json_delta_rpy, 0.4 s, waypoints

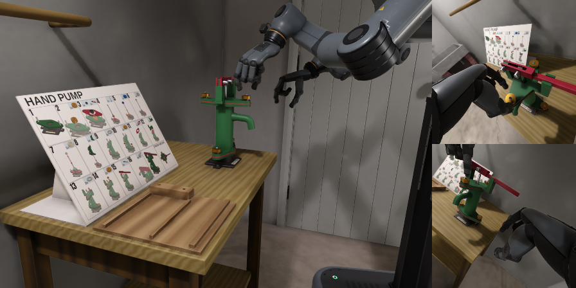R 382 -176 175, 25 19 -95, 97 -1 25, 24, tips 17 19 123, 26 74 125, 6 44 75, -13 40 66. L 508 31 245, 12 -20 -97, -69 -72 6, 21, tips 17 -20 124, 26 -72 125, 6 -44 74, -13 -40 66. Base. Camera 472 1016 326, 13 -96 -26, -99 -14 1

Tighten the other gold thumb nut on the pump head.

{"right": {"position": {"x": -0.2, "y": 0.1, "z": 0.2}, "rotation": {"roll": 0.1, "pitch": 0.0, "yaw": 0.0}, "thumb": {"thumb_x": 0.8, "thumb_y": -0.3, "thumb_z": -0.2}, "index": {"index_x": 0.1, "index_y": 0.3, "index_z": 0.1}, "middle": {"middle_x": 0.0, "middle_y": -0.5, "middle_z": 0.2}, "ring": {"ring_x": -0.3, "ring_y": 0.8, "ring_z": -0.8}}, "left": {"position": {"x": 0.3, "y": -1.0, "z": -1.1}, "rotation": {"roll": 0.0, "pitch": 0.0, "yaw": 1.0}, "thumb": {"thumb_x": 0.5, "thumb_y": 0.2, "thumb_z": 0.0}, "index": {"index_x": 0.1, "index_y": -0.7, "index_z": 0.1}, "middle": {"middle_x": 0.0, "middle_y": 0.0, "middle_z": 0.1}, "ring": {"ring_x": -0.2, "ring_y": 0.2, "ring_z": -0.7}}}
